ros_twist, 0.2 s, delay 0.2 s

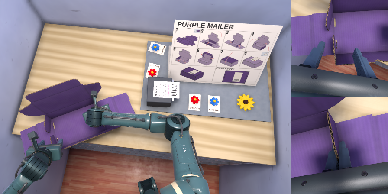R 519 -71 18, 37 -2 -93, -4 -100 0, 3. L 445 139 107, 50 -6 -86, -30 -95 -11, 60. Base. Camera 193 -166 1026, 29 -12 -95, -40 -91 -1

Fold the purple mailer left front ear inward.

right_twist: {linear: {x: 0.000, y: 0.000, z: 0.000}, angular: {x: 0.00, y: 0.00, z: 0.00}}
right_gripper: {position: 0.000}
left_twist: {linear: {x: 0.069, y: 0.004, z: -0.149}, angular: {x: -0.18, y: -0.29, z: 0.25}}
left_gripper: {position: 0.060}
cmd_vel: {linear: {x: 0.000, y: 0.000}, angular: {z: 0.00}}
